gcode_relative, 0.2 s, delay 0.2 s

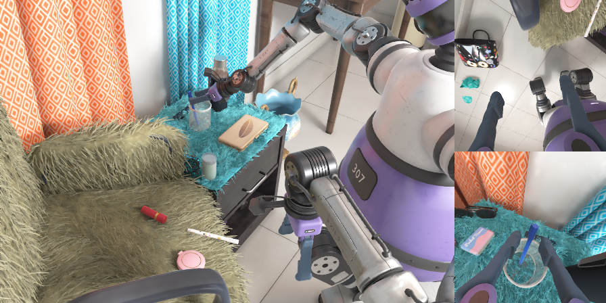R 443 -714 132, 69 -47 -54, -56 -83 0, 34. L 376 177 329, 0 0 -100, 0 -100 0, 100. Camera 649 748 1054, -17 -77 -62, -98 19 4

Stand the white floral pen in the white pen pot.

T1 G91 G1 X-16.3 Y27.0 Z29.2 A3.4 B-0.8 C-2.1 S33.7
